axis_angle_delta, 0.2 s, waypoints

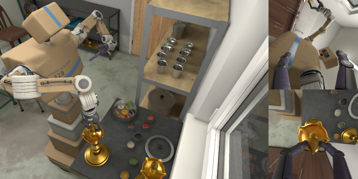R 448 -267 314, 0 0 -100, 100 4 0, 27, tips 0 -22 145, 0 21 146. L 181 237 407, -7 -97 21, 51 15 85, 126, tips 0 75 146, 0 -74 147. Base. Camera 780 -674 1119, -21 68 -70, 93 36 7

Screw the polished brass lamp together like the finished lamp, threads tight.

right position: 0.0 -0.1 0.0; rotation: -0.01 0.01 -1.00 5.4; gripper: 1.2; thumb: 0.0 2.2 -0.9; index: 0.0 -3.2 -1.5
left position: 0.0 0.0 0.0; rotation: 0.14 0.99 0.01 0.1
base: 0.0 0.0 0.0
